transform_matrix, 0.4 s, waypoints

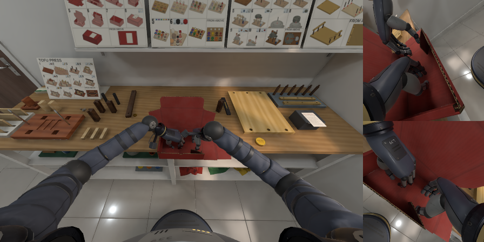R 470 -73 902, -18 7 -98, 98 14 -17, 39, tips 16 21 124, 21 74 125, 4 74 125, -13 75 122, -28 77 109. L 484 35 856, 0 -2 -100, -5 100 -2, 18, tips 16 -33 122, 21 -66 124, 4 -67 124, -12 -69 121, -27 -72 110. Base. Head 0 48. Camera 126 0 1471, 67 0 -74, 0 -100 0
right matrix: -0.129 0.976 -0.177 0.470 0.987 0.144 0.072 -0.073 0.095 -0.165 -0.982 0.902; gripper: 0.039; thumb: 0.016 0.021 0.124; index: 0.021 0.074 0.125; middle: 0.004 0.074 0.125; ring: -0.013 0.075 0.122; little: -0.028 0.077 0.109
left matrix: -0.998 -0.055 0.003 0.484 -0.055 0.998 -0.021 0.035 -0.002 -0.022 -1.000 0.856; gripper: 0.018; thumb: 0.016 -0.033 0.122; index: 0.021 -0.066 0.124; middle: 0.004 -0.067 0.124; ring: -0.012 -0.069 0.121; little: -0.027 -0.072 0.110
base: 0.000 0.000 0.000
head: 0.002 0.839

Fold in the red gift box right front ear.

right matrix: -0.127 0.982 -0.141 0.481 0.985 0.142 0.102 -0.081 0.120 -0.126 -0.985 0.911; gripper: 0.041; thumb: 0.016 0.018 0.125; index: 0.021 0.074 0.126; middle: 0.004 0.075 0.126
left matrix: -0.998 -0.055 -0.005 0.483 -0.055 0.999 -0.001 0.040 0.005 -0.001 -1.000 0.841; gripper: 0.028; thumb: 0.015 -0.025 0.124; index: 0.021 -0.068 0.125; middle: 0.004 -0.068 0.125; ring: -0.012 -0.070 0.121; little: -0.027 -0.071 0.110
head: 0.005 0.838
